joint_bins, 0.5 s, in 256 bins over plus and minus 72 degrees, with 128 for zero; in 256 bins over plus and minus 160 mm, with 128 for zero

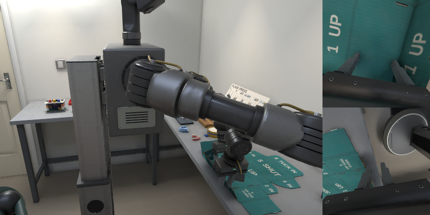R joints 77 38 -105 126 -63 -21 80, 375 -176 83, 0 23 -97, -100 -3 0, 24. L joints 69 13 -99 86 -60 -15 70, 485 30 17, 1 -25 -97, -100 -4 0, 83. Torso joints 812. Base. Camera 0 -820 624, 18 93 -32, 98 -19 0

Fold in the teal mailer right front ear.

116 127 126 116 140 109 111 143 128 128 128 128 128 128 128 194 129 128 128 128
